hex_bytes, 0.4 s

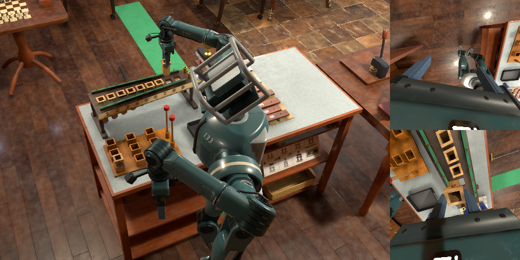R -114 1267 1723, -3 100 -1, -33 0 95, 41. L -78 1066 756, 0 100 0, -9 0 100, 110. Base. Camera 1577, 2 71 70, 100 -2 0

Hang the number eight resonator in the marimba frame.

73B8CF9928177C2698B7A800800800800800800000800800800
